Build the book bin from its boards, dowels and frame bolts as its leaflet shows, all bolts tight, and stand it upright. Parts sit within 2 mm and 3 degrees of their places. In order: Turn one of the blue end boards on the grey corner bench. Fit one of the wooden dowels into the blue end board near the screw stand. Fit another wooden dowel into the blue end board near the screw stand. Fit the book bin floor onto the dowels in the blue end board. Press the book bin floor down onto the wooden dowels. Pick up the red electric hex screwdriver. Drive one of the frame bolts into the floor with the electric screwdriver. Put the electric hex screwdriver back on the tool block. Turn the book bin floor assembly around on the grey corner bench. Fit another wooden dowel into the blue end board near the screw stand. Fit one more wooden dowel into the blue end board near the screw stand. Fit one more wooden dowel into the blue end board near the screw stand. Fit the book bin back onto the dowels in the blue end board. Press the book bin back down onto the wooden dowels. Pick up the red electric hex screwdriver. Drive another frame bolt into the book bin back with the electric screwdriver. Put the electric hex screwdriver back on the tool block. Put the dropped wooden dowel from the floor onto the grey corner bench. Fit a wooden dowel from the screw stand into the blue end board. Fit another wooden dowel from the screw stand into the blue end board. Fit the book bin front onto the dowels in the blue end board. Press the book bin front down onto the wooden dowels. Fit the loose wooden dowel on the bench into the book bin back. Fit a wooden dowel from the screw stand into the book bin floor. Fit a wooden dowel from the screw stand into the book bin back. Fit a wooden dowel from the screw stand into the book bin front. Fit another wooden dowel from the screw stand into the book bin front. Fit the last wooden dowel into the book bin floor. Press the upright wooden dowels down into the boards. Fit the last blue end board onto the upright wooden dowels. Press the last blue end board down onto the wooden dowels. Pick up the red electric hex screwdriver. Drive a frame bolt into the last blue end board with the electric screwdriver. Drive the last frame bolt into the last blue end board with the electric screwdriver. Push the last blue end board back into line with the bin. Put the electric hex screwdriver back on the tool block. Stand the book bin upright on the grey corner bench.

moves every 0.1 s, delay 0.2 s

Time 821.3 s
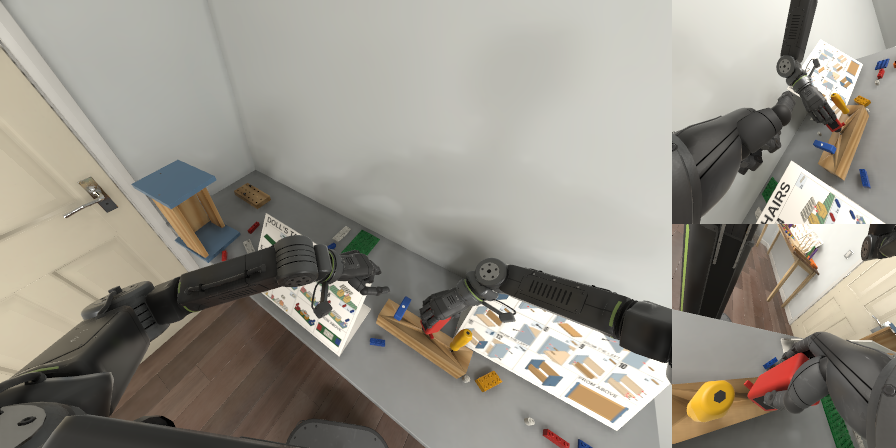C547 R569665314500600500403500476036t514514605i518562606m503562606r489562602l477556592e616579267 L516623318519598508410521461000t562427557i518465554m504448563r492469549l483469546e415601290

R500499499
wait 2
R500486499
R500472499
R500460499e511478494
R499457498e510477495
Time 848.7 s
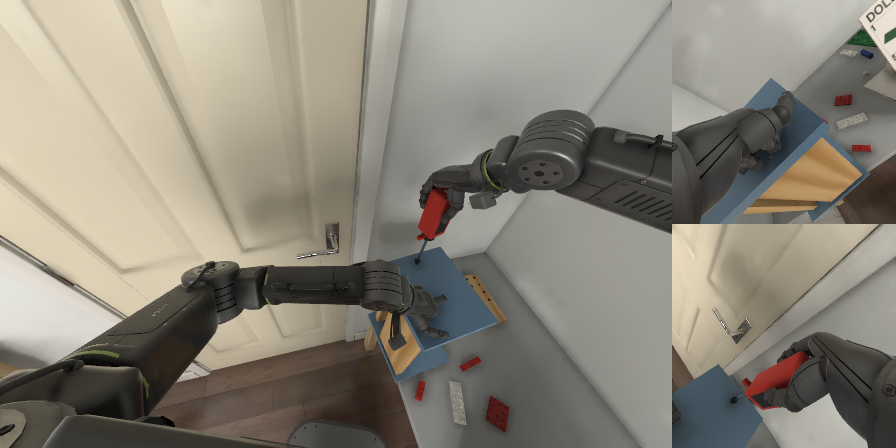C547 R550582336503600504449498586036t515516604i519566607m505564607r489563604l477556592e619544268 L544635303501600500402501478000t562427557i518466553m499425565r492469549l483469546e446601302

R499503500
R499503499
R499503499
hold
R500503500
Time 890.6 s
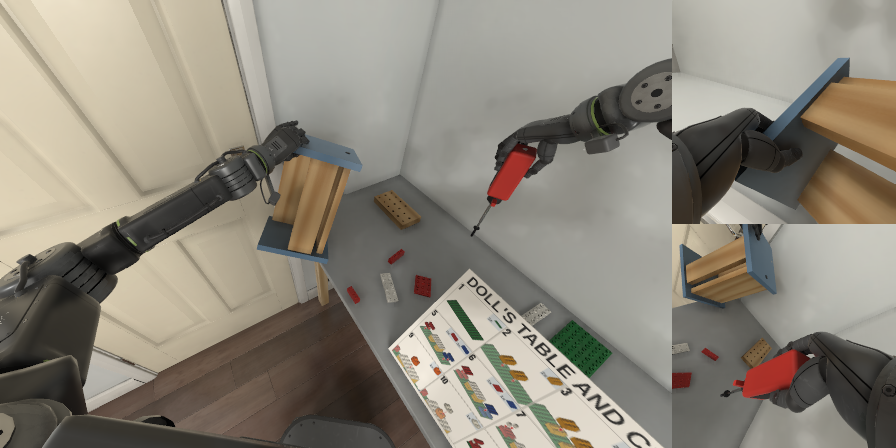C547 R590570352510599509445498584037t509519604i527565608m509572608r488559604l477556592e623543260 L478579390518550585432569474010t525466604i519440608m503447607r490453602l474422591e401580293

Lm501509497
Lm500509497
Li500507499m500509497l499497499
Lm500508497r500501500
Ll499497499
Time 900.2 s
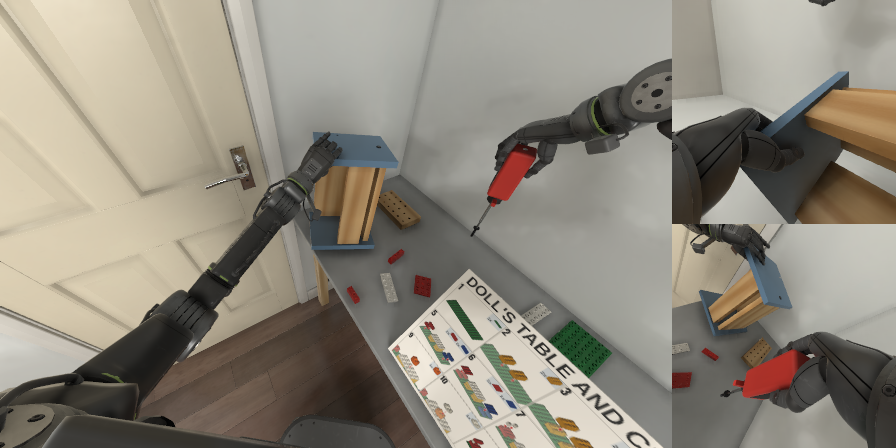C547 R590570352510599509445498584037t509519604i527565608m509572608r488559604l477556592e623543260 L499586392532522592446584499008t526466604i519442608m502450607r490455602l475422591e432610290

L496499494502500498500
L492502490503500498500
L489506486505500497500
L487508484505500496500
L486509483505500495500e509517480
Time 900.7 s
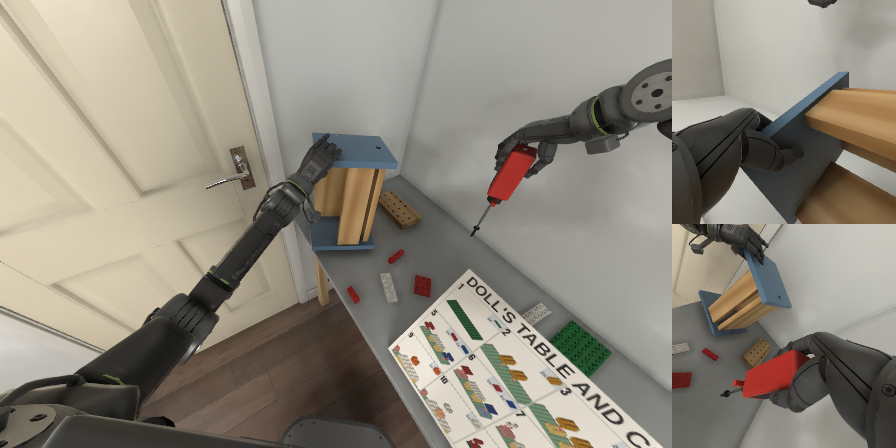C547 R590570352510599509445498584037t509519604i527565608m509572608r488559604l477556592e623543260 L499587391533521592447585500008t526466604i519442608m502450607r490455602l475422591e432611288

L486509484505500495500e509516480
L488509485505500495500e509513483
L489507487504500496500
L491506489503500496500
L493504491503500497500
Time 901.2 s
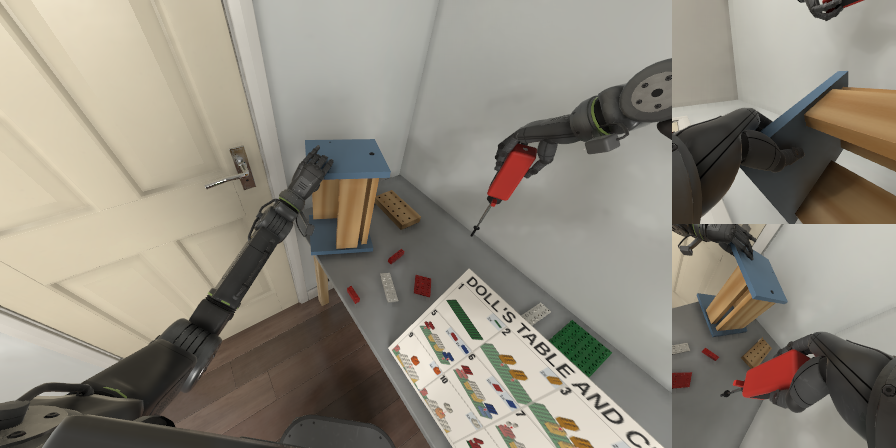C547 R590570352510599509445498584037t509519604i527565608m509572608r488559604l477556592e623543261 L493591385534511594452588507008t526466604i519442608m502450607r490455602l475422591e434618279

L496502494
L498500497
L499499498
hold
Ll500501500
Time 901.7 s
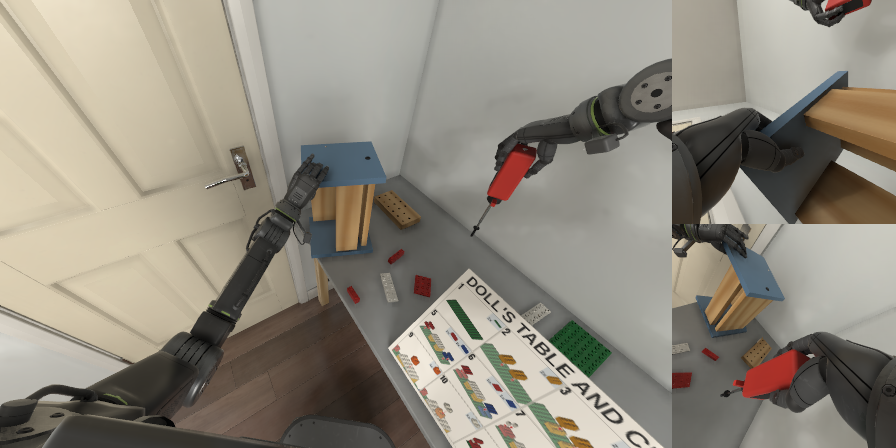C547 R590570352510599509445498584037t509519604i527565608m509572608r488559604l477556592e623543261 L491594382534506594455589511008t526466604i519441608m502450607r490455602l475422591e436620276

hold
Ll501502500
Ll501504501
R499496498 Ll502506501
R499493498e499495503 Ll501506501e503495501
R499489498e499491503 Le504492500
R499485498e499486503 L499499499e505488499
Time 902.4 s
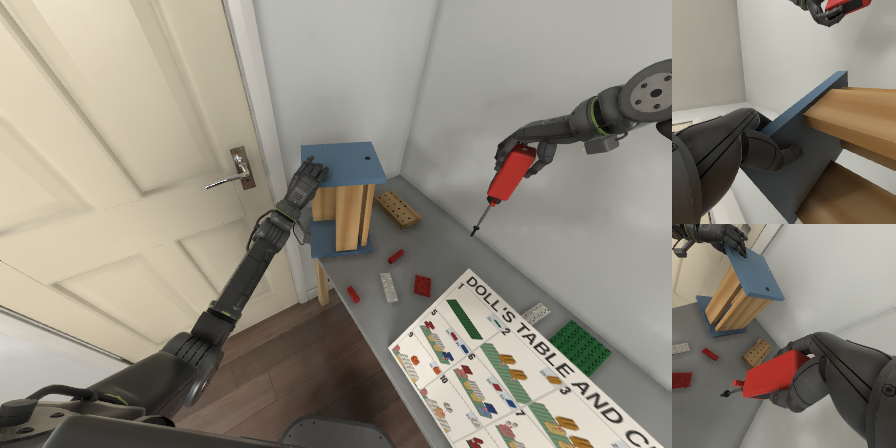C547 R590570353510599509445498584037t509519604i527565608m509572608r488559604l477556592e623543261 L491594382534506594455589511008t526465604i519441608m502449607r490455602l476426592e436621276

R499482498e499483502 Le506485499
R499478498e499480503 Le507482499
R499476498e499478503 Le508480499
R498474498e499476503 Le508478499
R498473498e499475503 Le508476499
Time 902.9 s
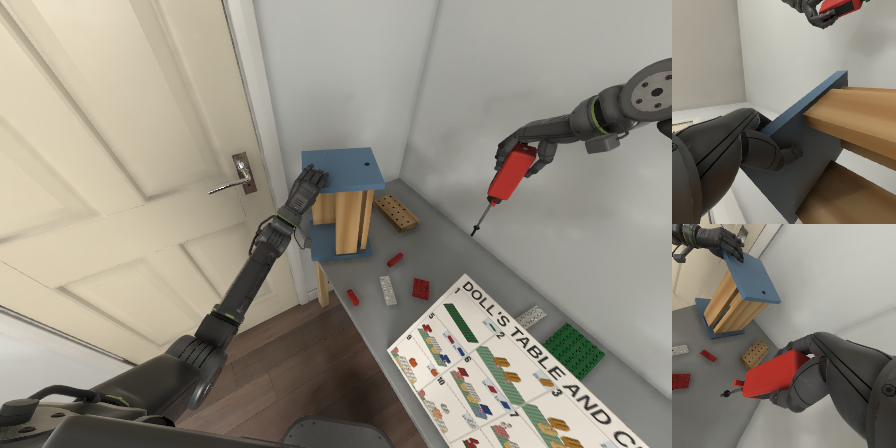C547 R590569353510599509445498584037t509519604i527565608m509572608r488559604l477556592e623543261 L491600382534505594455589511008t526465603i519441608m502449607r490454602l476430592e438621275

R498472498e499474503 Le508475500
R499473498e499474502 Le508475501
R499473498e499475502 L500498498e508475502
R499475498e499476502 Le507476503
R499477498e499478503 Le507477503
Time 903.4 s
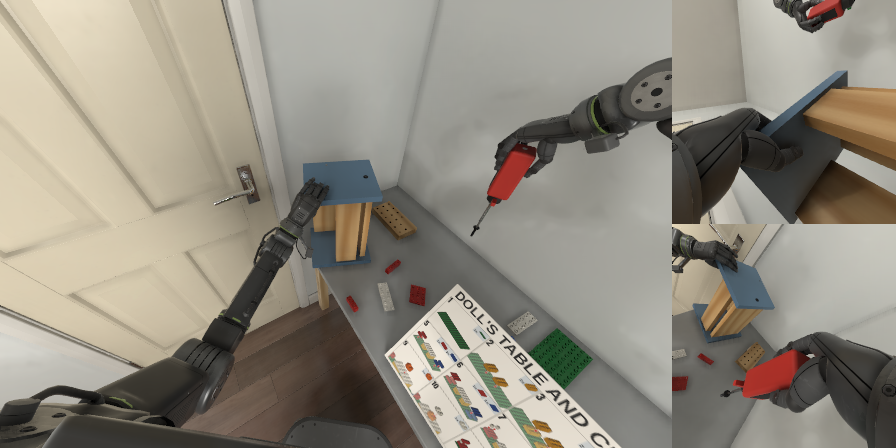C547 R589569353510599509445498584037t509519604i527565608m509572608r488559604l477556592e623542261 L491610382534505594455589511008t526465603i519440608m502449607r490454602l476430592e441621274

R499480498e499481503 Le506480504
R499482498e499485503 Le505483504
R499486498e499489502 L499497499
R499490498e499493502
hold
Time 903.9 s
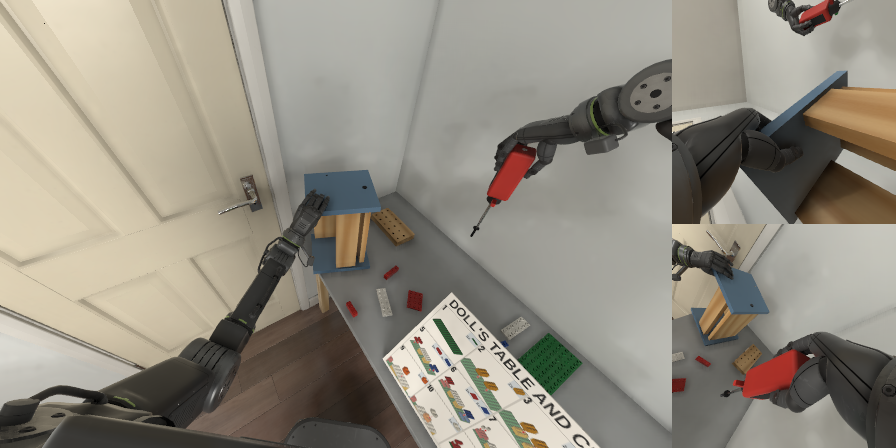C547 R589570352510599509445498584037t509519604i527565608m509572608r488559604l477556592e623543261 L491620382534505594455589511008t526465603i518440608m502449607r490454602l476430592e444622274

hold
hold
L500497498
L501497497 B501500501
L504497496 B502501503
L508497494499502499500 B504502505
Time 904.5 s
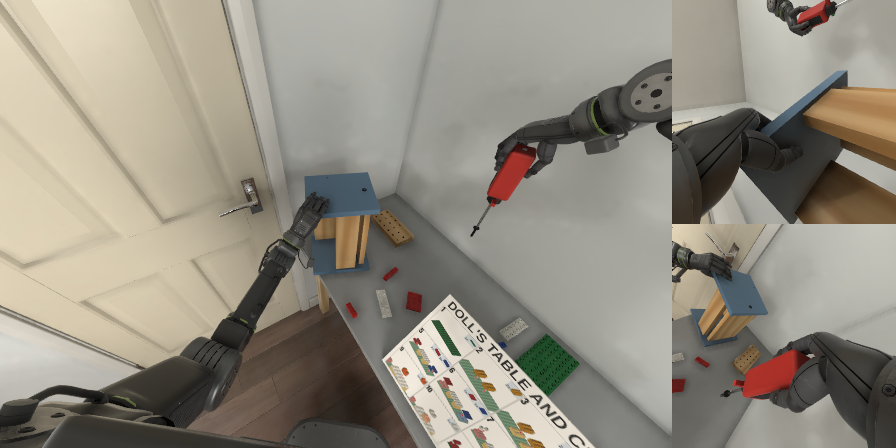C547 R590570352510599509445498584037t509519604i527565608m509572608r488559604l477556592e623543261 L491622382534506594455589511008t526465603i518440608m502449607r490454602l476430592e444622274

L511498492 B506503507
L514498490499503499500 B507504509
L518498489500503499500 B509505512
L521497487500504500500 B510506513
L523497485500504500500 B511507515
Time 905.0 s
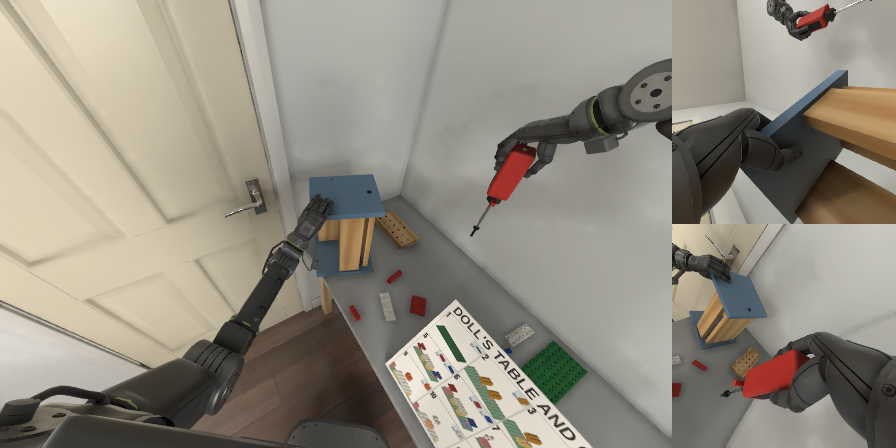C547 R589570353510599509445498584037t509519604i527565608m509572608r488559604l477556592e622543261 L494622380535506593456589511008t526465603i519440608m502449607r490454602l476430592e445623273

L525497483499504499500 B512507516
L526498481499504499500 B513507517
L528497480500504499500 B514507517
L529497478500505500500 B514508518
L529498478500505500500 B514508518
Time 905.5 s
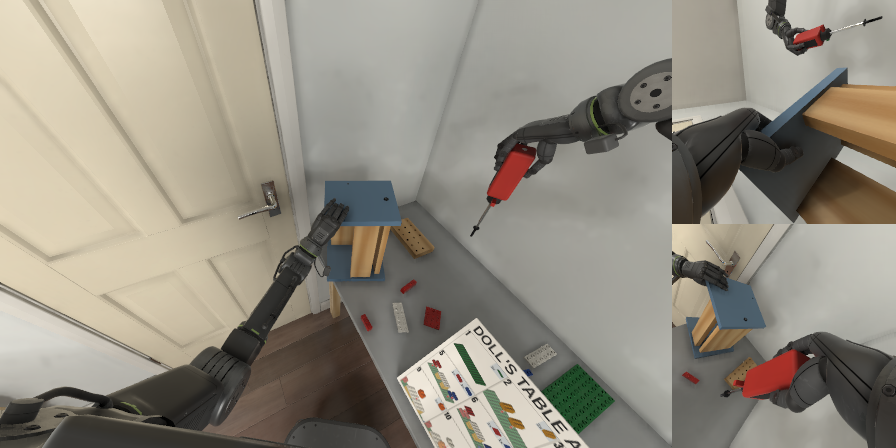C547 R589570352510599509445498584037t509519604i527565608m509572608r488559604l477556592e623543261 L506622374540506591456589513008t526465603i519440608m502449607r490454602l476430592e449624270

L528498478500505499500 B513508517
L527497479500505499500 B513507517
L526497479499504499500 B513507517
L524497480499504500500 B512507515
L521497481500504500500 B510506513
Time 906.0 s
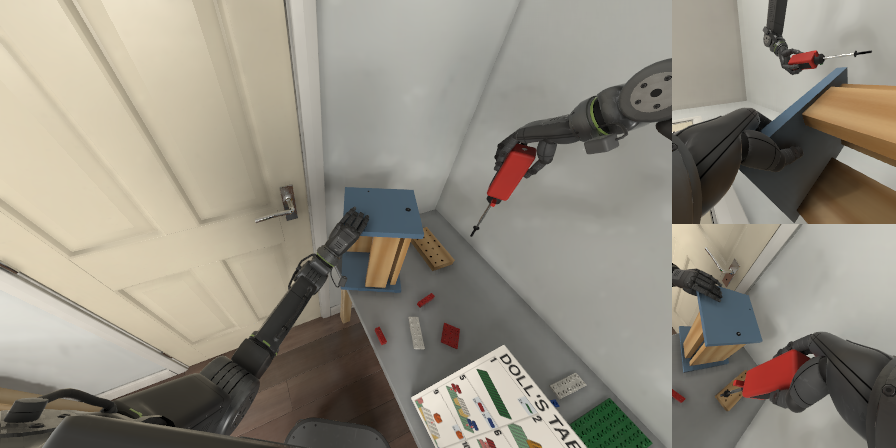C547 R589570352510599509445498584037t509519604i527565608m509572608r488559604l477556592e623543261 L519622365547506588457589517008t526465603i519440608m502449607r490454602l476430592e453626266

L518498482500504500500 B509505512
L516498484 B508504511
L513497486499502499500 B507503509
L510497489500502499500 B505503506
L506497492 B503502503
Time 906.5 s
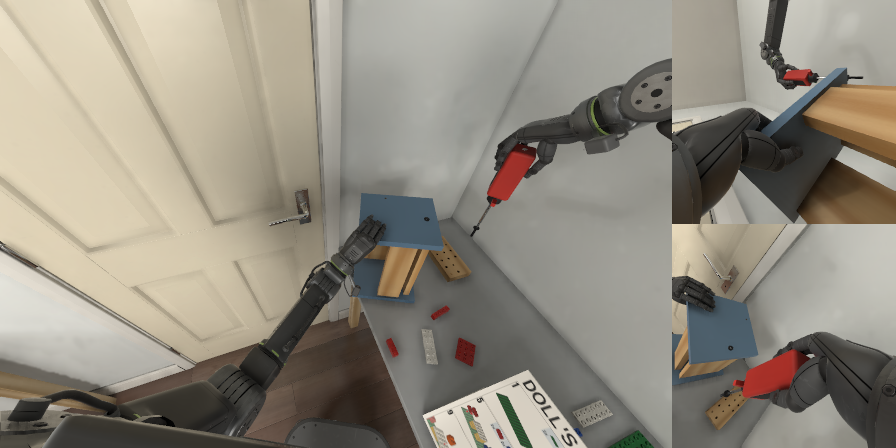C547 R589570352510599509445498584037t509519604i527565608m509572608r488559604l477556592e622543262 L528622358551506586458589519008t526465603i519440608m502449607r490454602l476430592e456627263

hold
L501498497
hold
L500498499499500500500
hold
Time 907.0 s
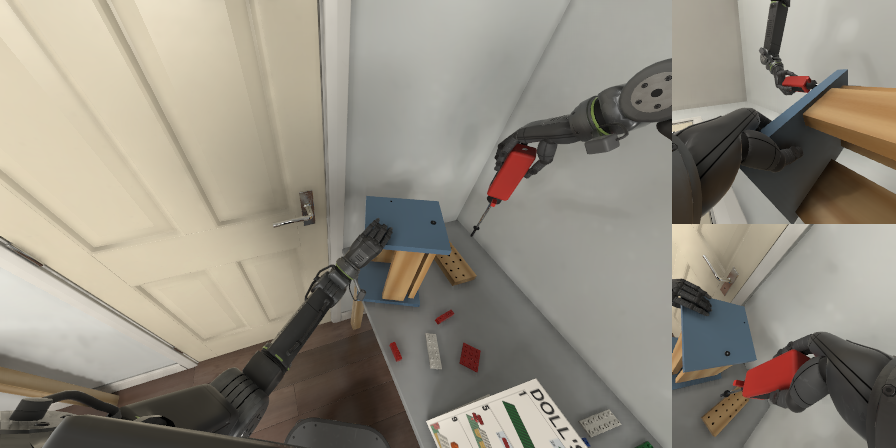C547 R589570352510599509445498584037t509519604i527565608m509572608r488559604l477556592e623543261 L532622355552506585459589520008t526465603i519440608m502449607r490454602l476430592e457627262

hold
L499498499
hold
hold
Lt490483492i499506498m502509495r501510494
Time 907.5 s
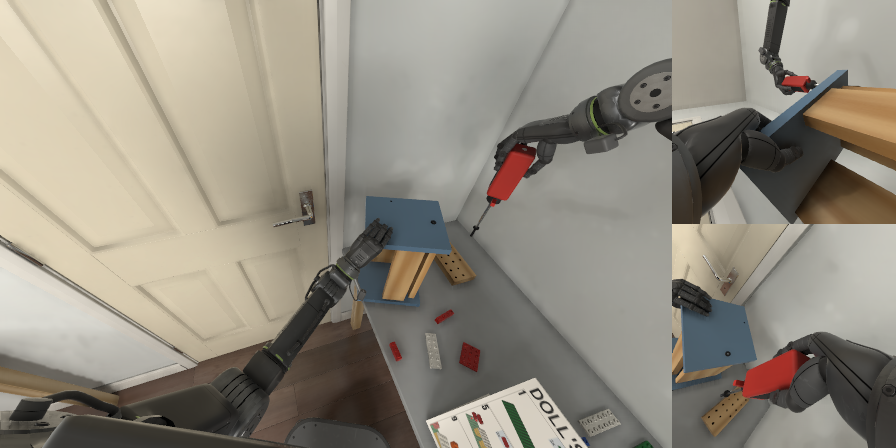C547 R589570353510599509445498584037t509519604i527565608m509572608r488559604l477556592e623543261 L532622355552506585459589519008t526465603i519440608m502449607r490454602l476430592e457627262

Lt490481491i499509498m502511495r501511493
Lt491480490m502510495r501510494
Li500507499r501507496
L498499499t492478489r501506497
Li500507498
Lt492477489
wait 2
R486483505
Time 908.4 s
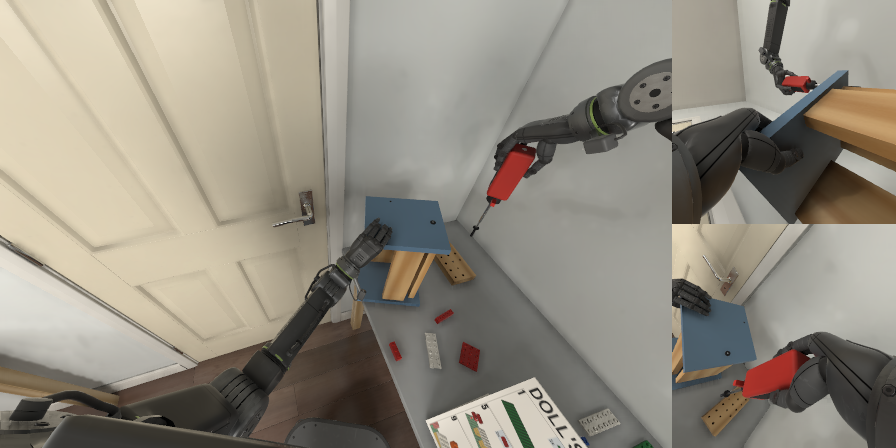C547 R589570353510599509445498584037t509519604i527565608m509572608r488559604l477556592e622543262 L532621355553506585458589519009t525467604i518442607m504450606r489457600l476430592e457627262

R475468513
R465460519
R461462521500501500500
R458470522
R455479524e470483532
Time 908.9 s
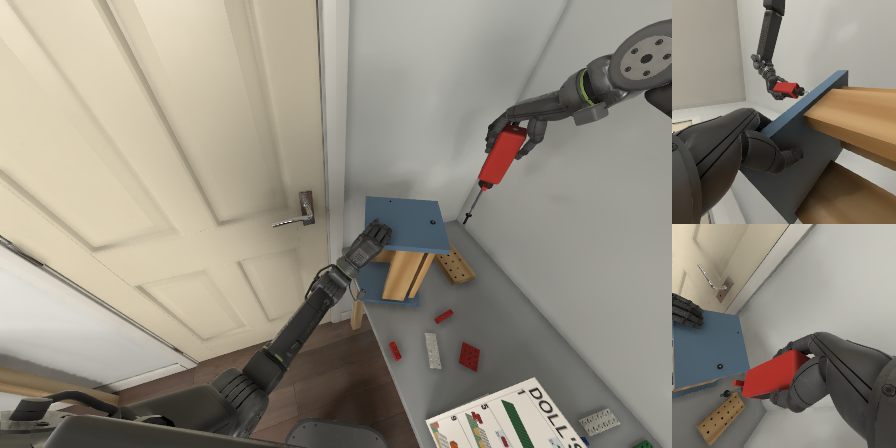C547 R581560358510599509445498584037t509519604i527565608m509572608r488559604l477556592e618540268 L532621355552506585458589519009t525467604i518442607m504450606r489457600l476430592e457627262

R452488526501501500500
R450494527
R451499527
R453501526501501500500
R458503523
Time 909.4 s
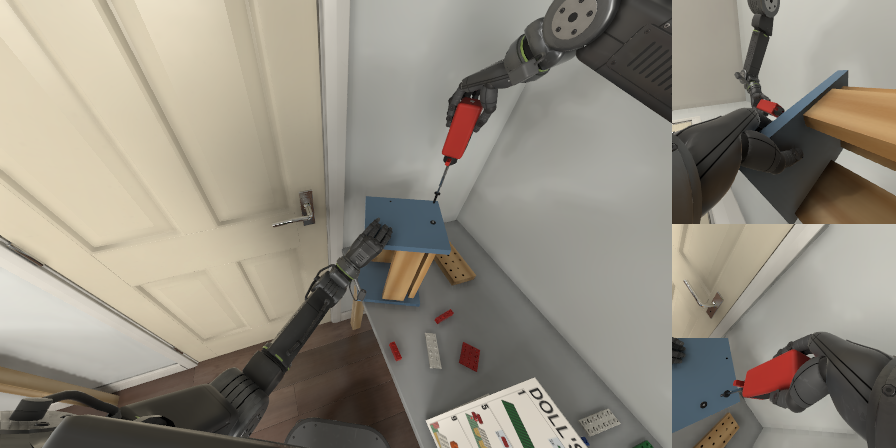C547 R564554368510599509446498584037t509519604i527565608m509572608r488559604l477556592e605533282 L532621355552506585458589519009t525467604i518442607m504450606r489457600l476430592e457627262

R463505519
R470507515
R474509513e478501512
R477509511501501500500
R479509510
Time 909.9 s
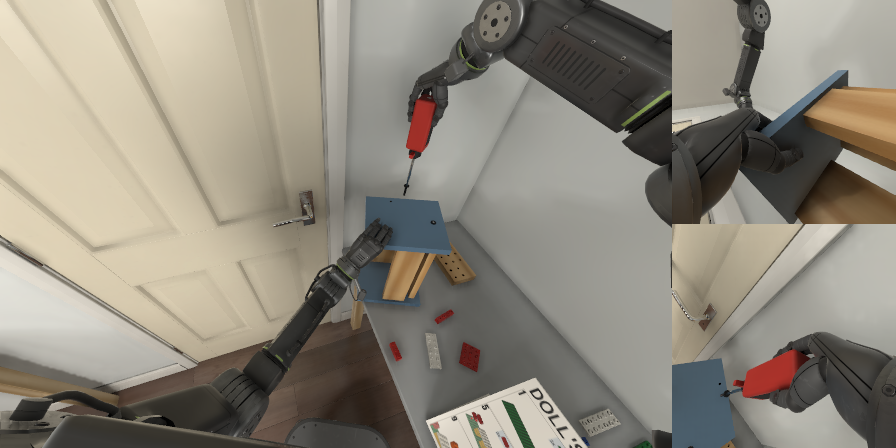C547 R546556379510599509447498585037t509519604i527565608m509572608r488559604l477556592e591532292 L532621355552506585458589519009t525467604i518442607m504450606r489457600l476430592e457627262

R485505506
R492502502
hold
hold
hold
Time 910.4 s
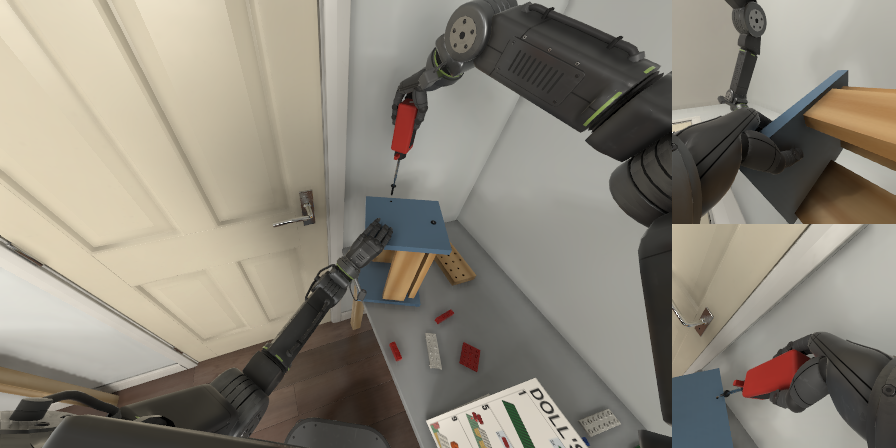C547 R540560382510599509448497585037t509519604i527565608m509572608r488559604l477556592e585533296 L532621355552506585458589519009t525467604i518442607m504450606r489457600l476430592e457627262

hold
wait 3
R499502497
R499506496
R499509496
R499507497
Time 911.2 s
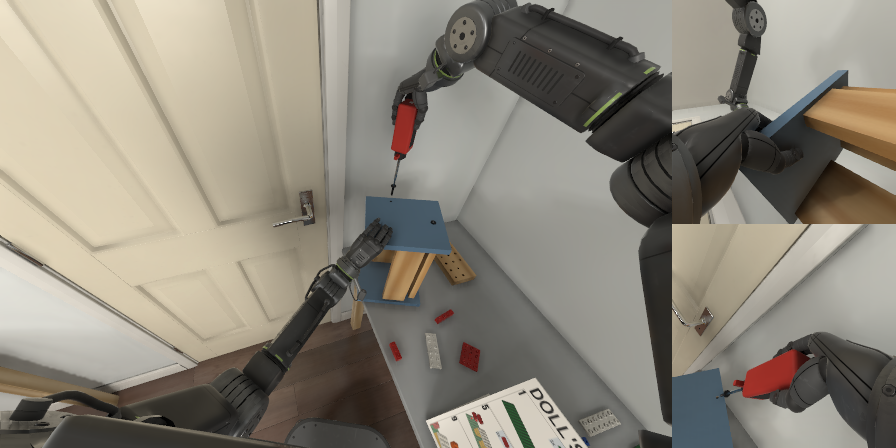C547 R540560382510599509448497585037t509519604i527565608m509572608r488559604l477556592e585533296 L532621355552506585458589519009t525467604i518442607m504450606r489457600l476430592e457627262

R499505498
hold
R499501498
hold
R498499498
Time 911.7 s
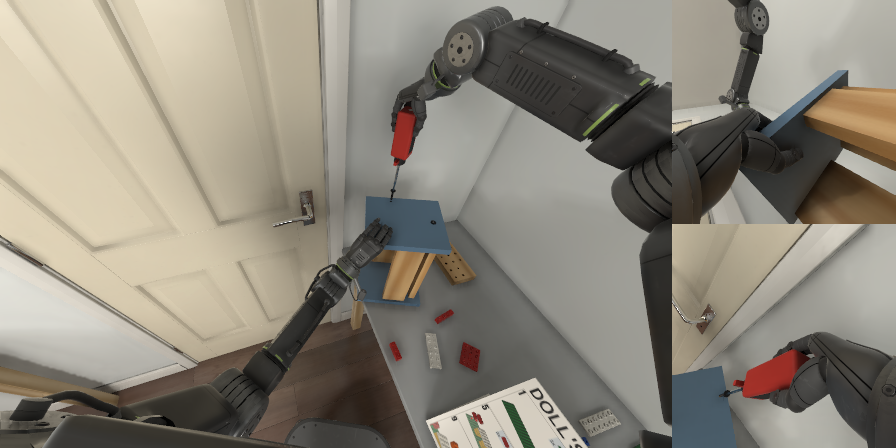C547 R541564382510599509448497585037t509519604i527565608m509572608r488559604l477556592e587535295 L532621355552506585458589519009t525467604i518442607m504450606r489457600l476430592e457627262

hold
hold
R498499499
R498500499
R498500499
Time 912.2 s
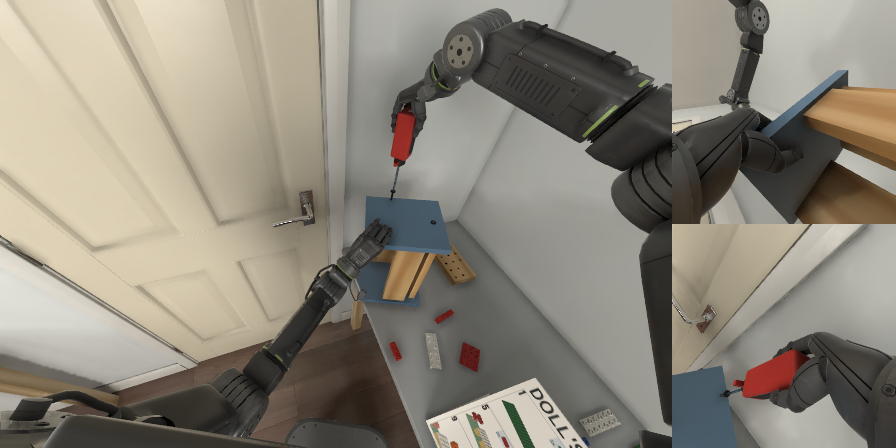C547 R541564382510599509448497585037t509519604i527565608m509572608r488559604l477556592e587535295 L532621355552506585458589519009t525467604i518442607m504450606r489457600l476430592e457627262

R498500499
hold
hold
hold
R499499498
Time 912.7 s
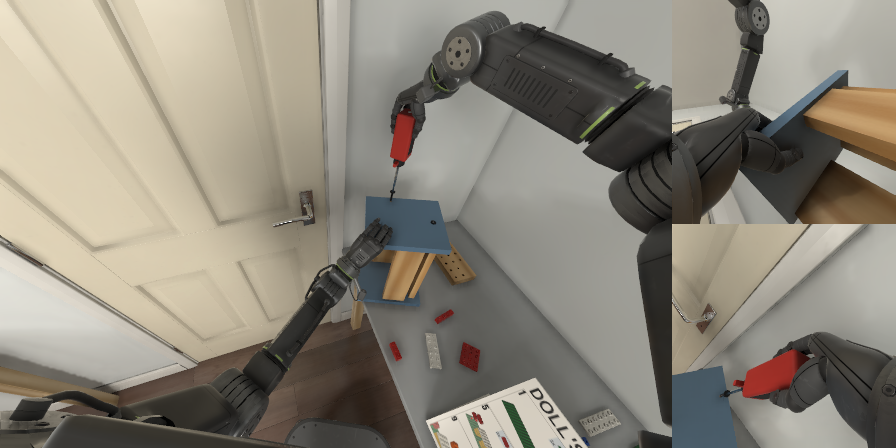C547 R540565382510599509448497585037t509519604i527565608m509572608r488559604l477556592e587535296 L532621355552506585458589519009t525467604i518442607m504450606r489457600l476430592e457627262

R500499498
R500500498
R499500498
R498501498
hold
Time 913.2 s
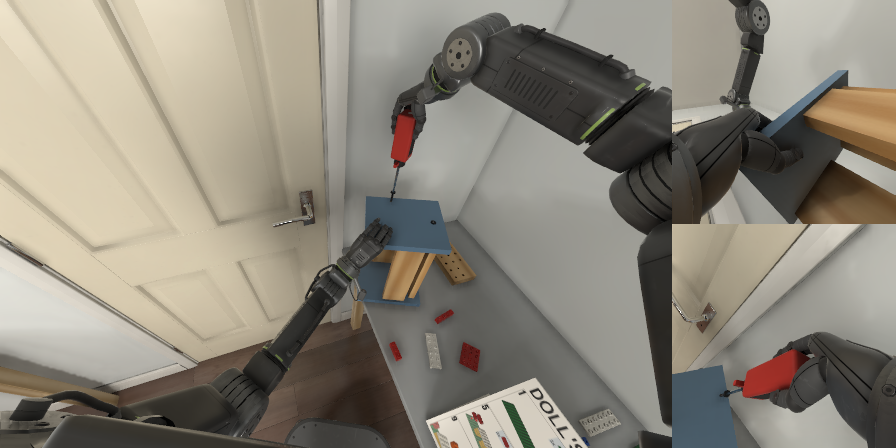C547 R541565382510599509448497585037t509519604i527565608m509572608r488559604l477556592e587536296 L532621355552506585458589519009t525467604i518442607m504450606r489457600l476430592e457627262

hold
hold
R498499498
R498500498
hold
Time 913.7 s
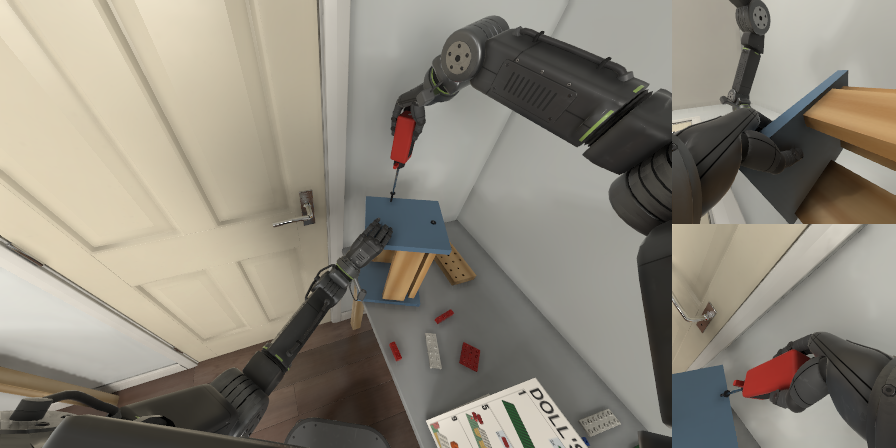C547 R541566382510599509448497585037t509519604i527565608m509572608r488559604l477556592e587536296 L532621355552506585458589519009t525467604i518442607m504450606r489457600l476430592e457627262

hold
hold
R499501498
R499503498
R498505499
R498506499
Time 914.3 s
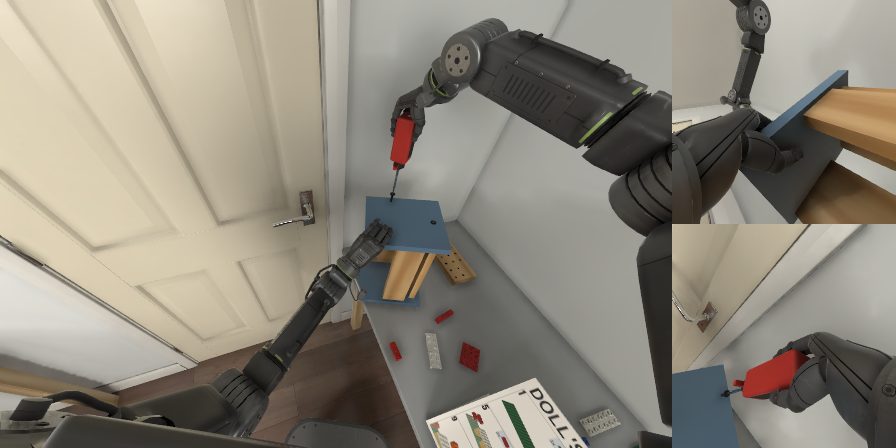C547 R541567382510599509448497585037t509519604i527565608m509572608r488559604l477556592e587536296 L532621355552506585458589519009t525467604i518442607m504450606r489457600l476430592e457627262

R498506498
R498505498
R499504498
R499503498
R498502498
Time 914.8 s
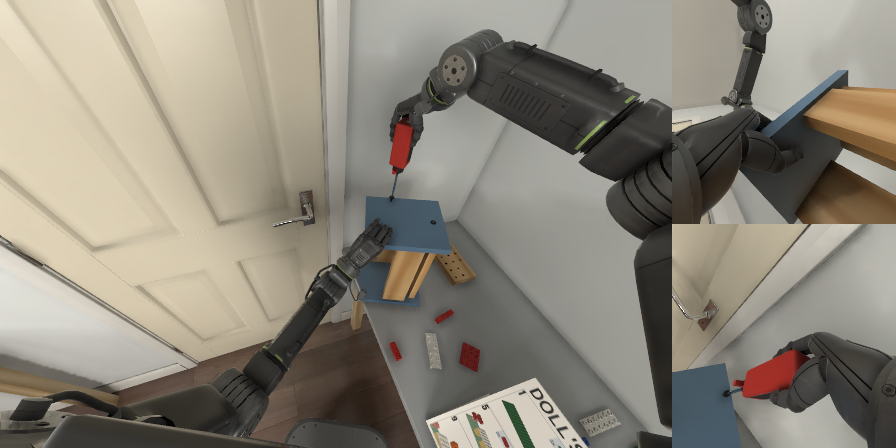C547 R541570382510599509448497585037t509519604i527565608m509572608r488559604l477556592e588538296 L532621355552506585458589519009t525467604i518442607m504450606r489457600l476430592e457627262

R498502498
hold
R499502499
hold
hold
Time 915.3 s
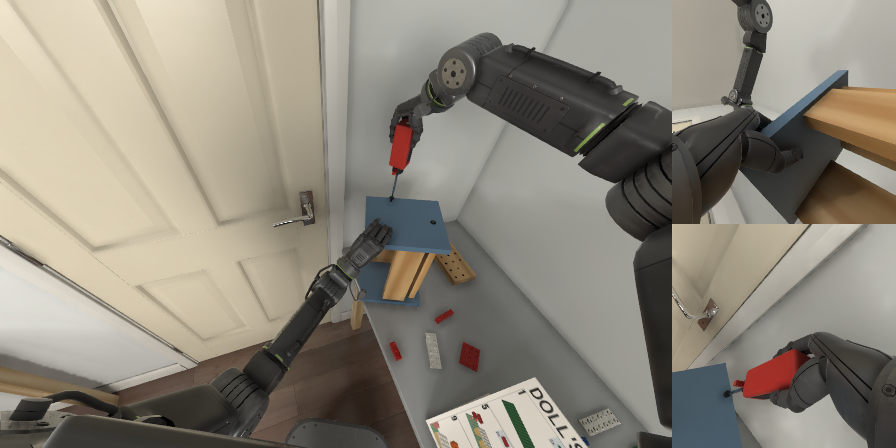C547 R541571382510599510448497585037t508519604i527565608m509573608r488559604l477556592e588538296 L532621355552506585458589519009t525467604i518442607m504450606r489457600l476430592e457627262

R499503499
hold
hold
hold
hold
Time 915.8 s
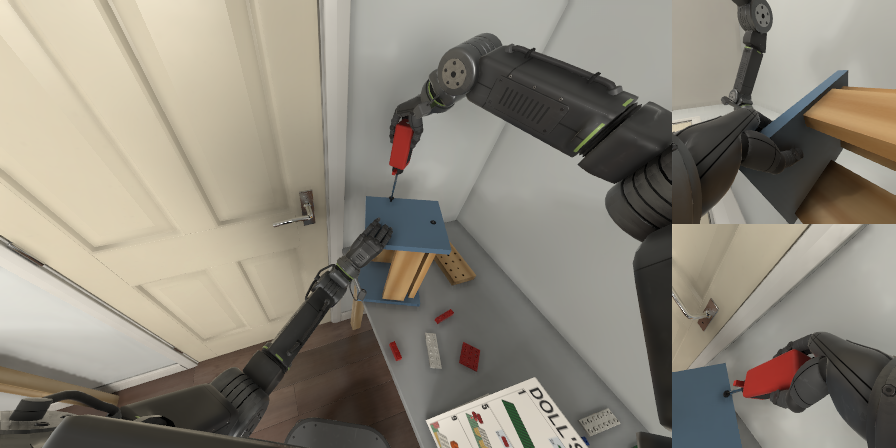C547 R541571382510599510448497585037t508519604i527565608m509573608r488559604l477556592e588538296 L532621355552506585458589519009t525467604i518442607m504450606r489457600l476430592e457627263

hold
hold
hold
hold
hold
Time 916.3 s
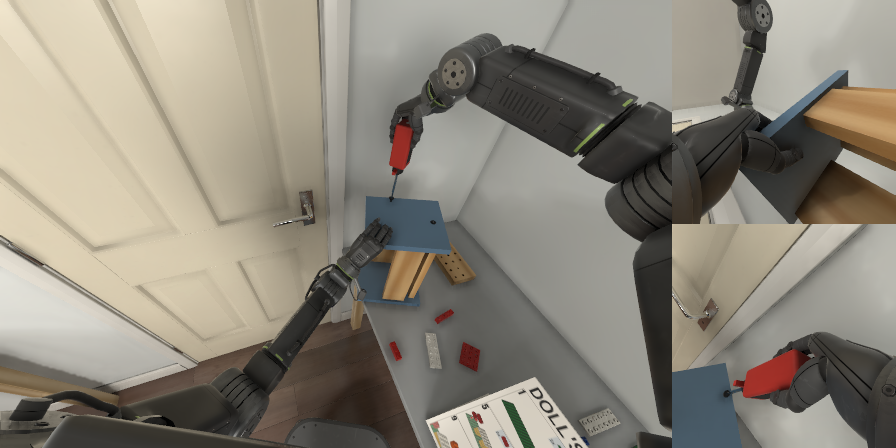C547 R541571382510599510448497585037t508519604i527565608m509573608r488559604l477556592e588539296 L532621355552506585458589519009t525467604i518442607m504450606r489457600l476430592e457627263

hold
R499503499
hold
hold
hold
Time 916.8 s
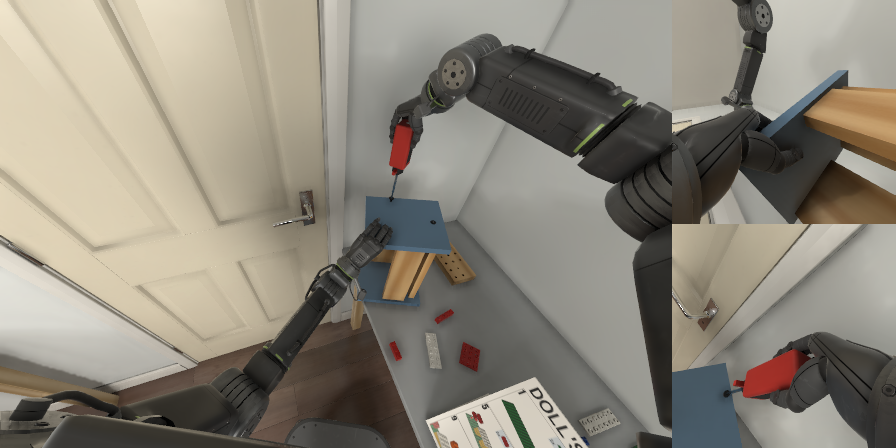C547 R541571382510599510448497585037t508519604i527565608m509573608r488559604l477556592e588539296 L532621355552506585458589519009t525467604i518442607m504450606r489457600l476430592e457627263

hold
hold
hold
hold
R499503499
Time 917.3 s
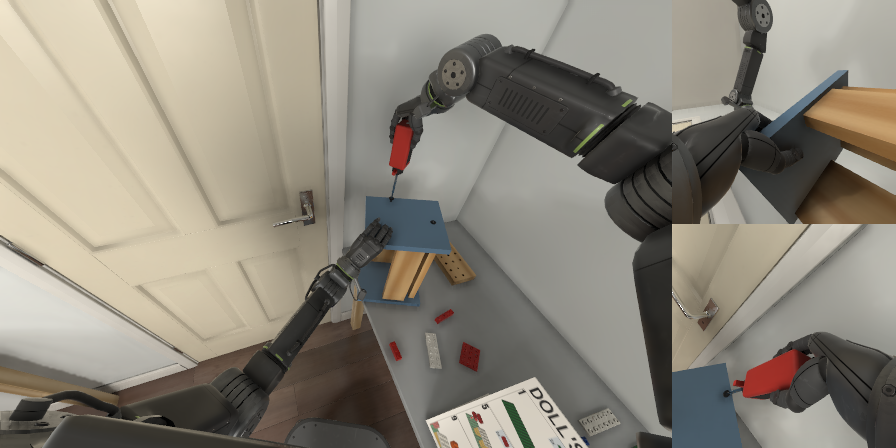C547 R541571382510599510448497585037t508519604i527565608m509573608r488559604l477556592e588539296 L532621355552506585458589519009t525467604i518442607m504450606r489457600l476430592e457627263

hold
hold
hold
hold
hold
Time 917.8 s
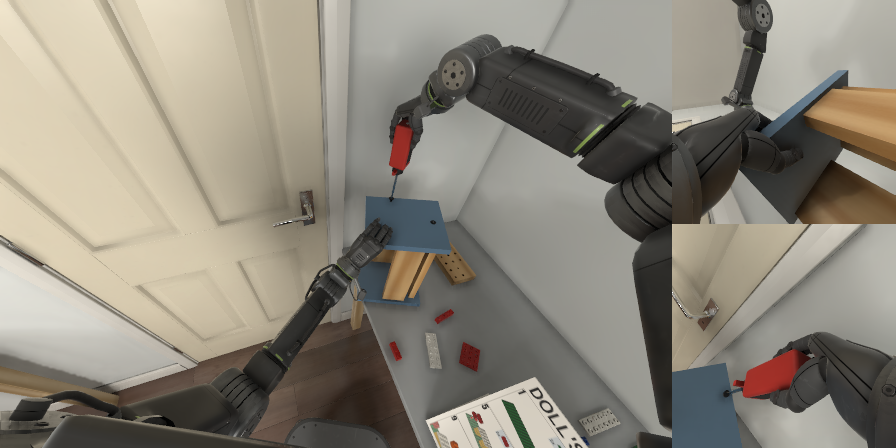C547 R541571382510599510448497585037t508519604i527565608m509573608r488559604l477556592e588539296 L532621355552506585458589519009t525467604i518442607m504450606r489457600l476430592e457627263

hold
R499503499
hold
hold
hold
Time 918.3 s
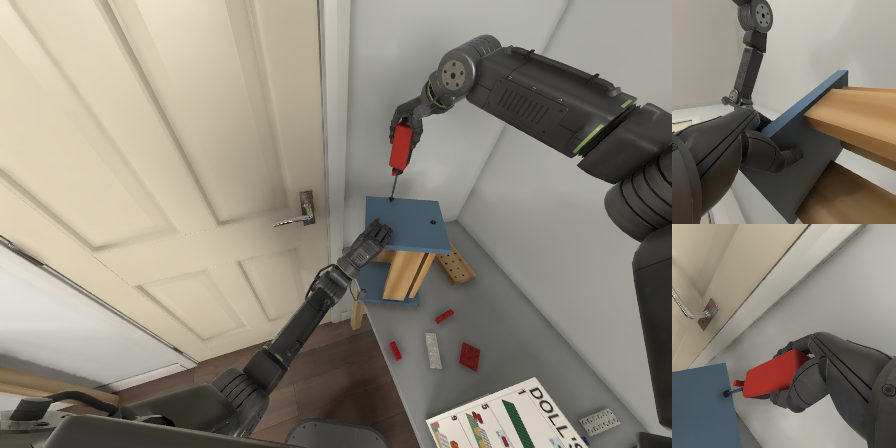C547 R541571382510599510448497585037t508519604i527565608m509573608r488559604l477556592e588539296 L532621355552506585458589519009t525467604i518442607m504450606r489457600l476430592e457627263

hold
hold
R499503499
hold
hold
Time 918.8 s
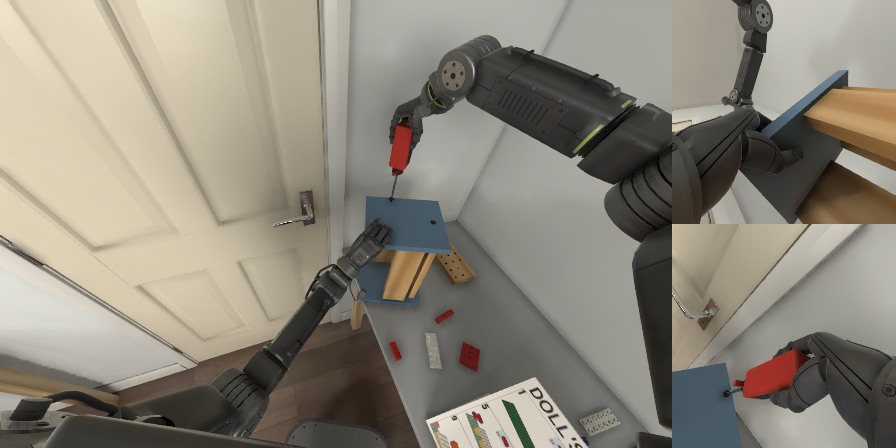C547 R541571382510599510448497585037t508519604i527565608m509573608r488559604l477556592e588539296 L532621355552506585458589519009t525467604i518442607m504450606r489457600l476430592e457627263

hold
hold
hold
R499503499
hold
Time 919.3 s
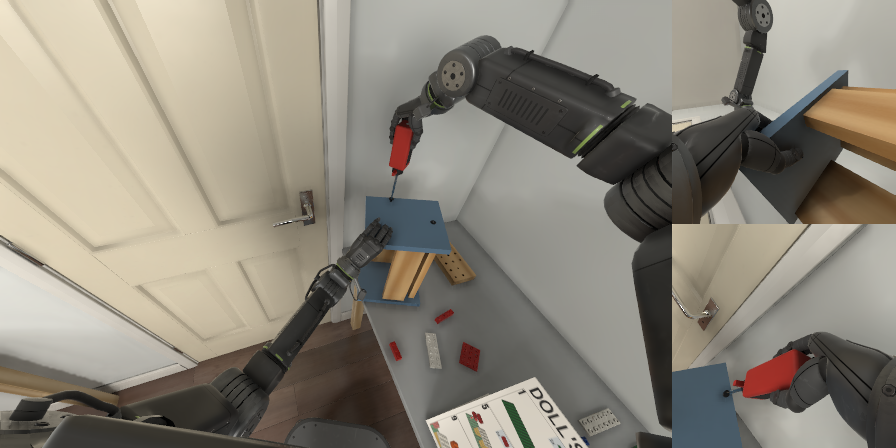C547 R541571382510599510448497585037t508519604i527565608m509573608r488559604l477556592e588539296 L532621355552506585458589519009t525467604i518442607m504450606r489457600l476430592e457627263

hold
hold
hold
R499503499
hold
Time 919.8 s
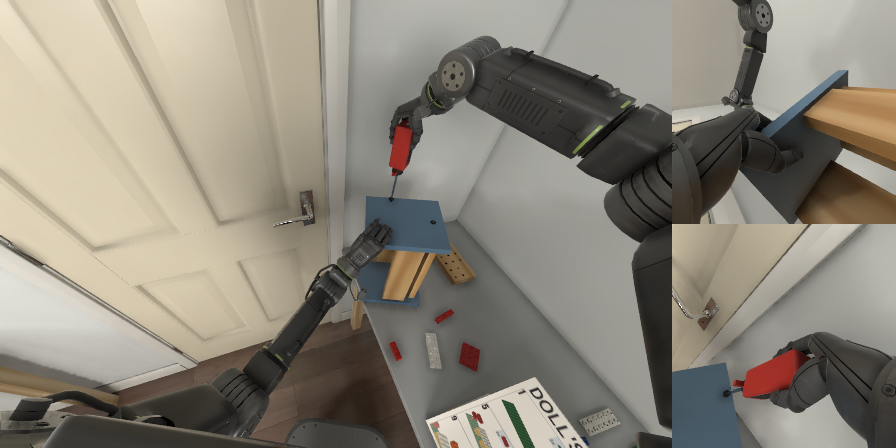C547 R541572382510599510448497585037t508519604i527565608m509573608r488559604l477556592e588539296 L532621355552506585458589519009t525467604i518442607m504450606r489457600l476430592e457627263

hold
hold
hold
R499503499
hold
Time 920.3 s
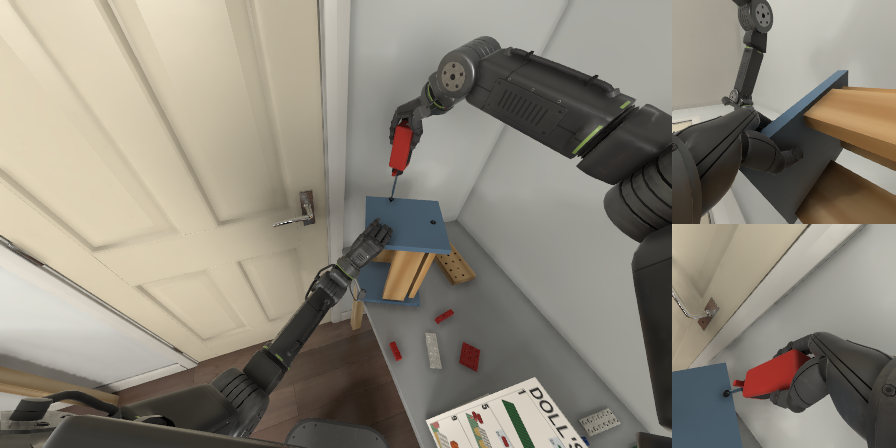C547 R541572382510599510448497585037t508519604i527565608m509573608r488559604l477556592e588539296 L532621355552506585458589519009t525467604i518442607m504450606r489457600l476430592e457627263

hold
hold
R499503499
hold
hold
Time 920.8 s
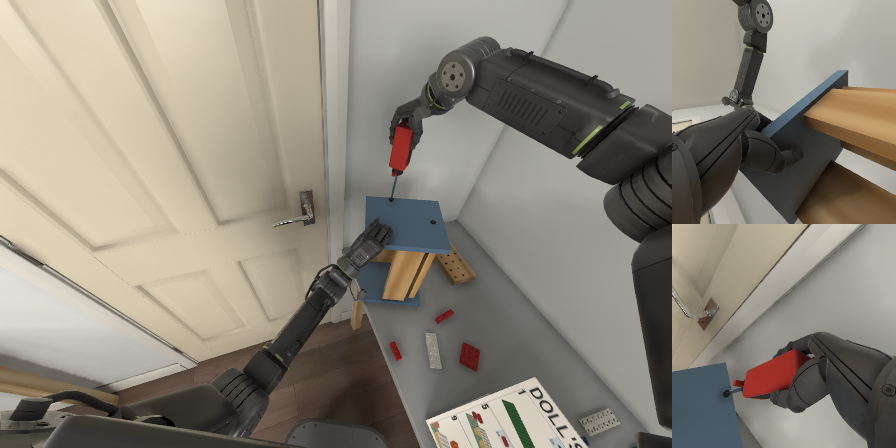C547 R541572382510599510448497585037t508519604i527565608m509573608r488559604l477556592e588539296 L532621355552506585458589519009t525467604i518442607m504450606r489457600l476430592e457627263

R499504499
hold
hold
hold
hold
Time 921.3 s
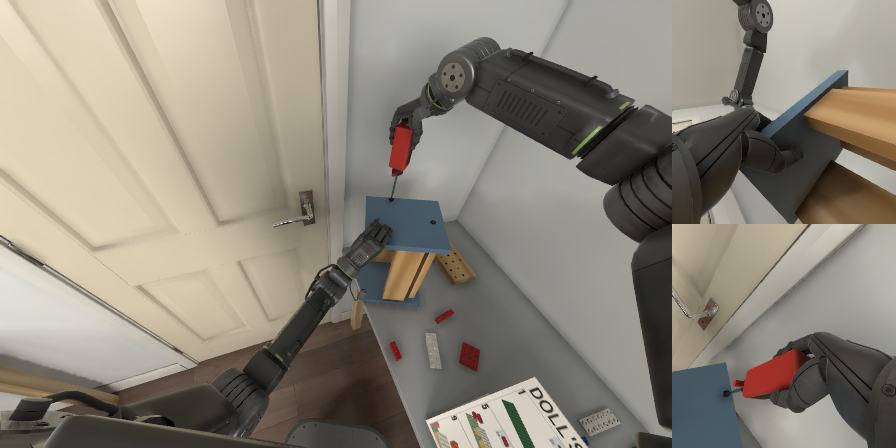C547 R541572383510599510448497585037t508519604i527565608m509573608r488559604l477556592e588539296 L532621355552506585458589519009t525467604i518442607m504450606r489457600l476430592e457627263

hold
hold
R499504499
hold
hold
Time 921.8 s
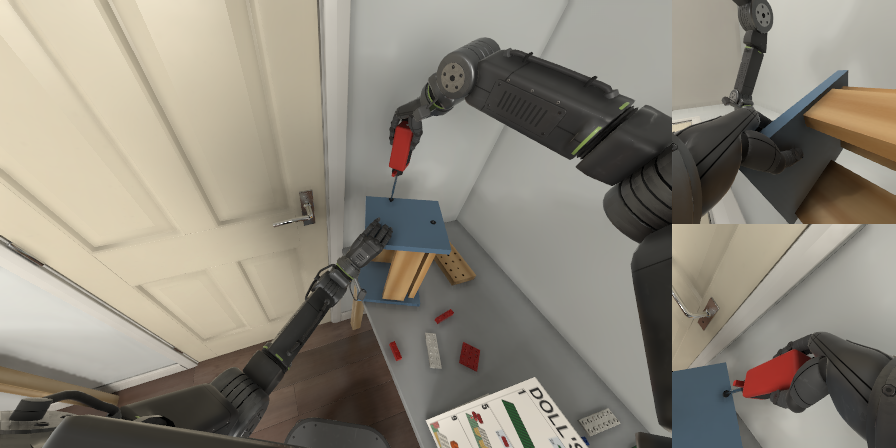C547 R541572383510599510448497585037t508519604i527565608m509573608r488559604l477556592e588539296 L532621355552506585458589519009t525467604i518442607m504450606r489457600l476430592e457627263

hold
hold
R499504499
hold
hold
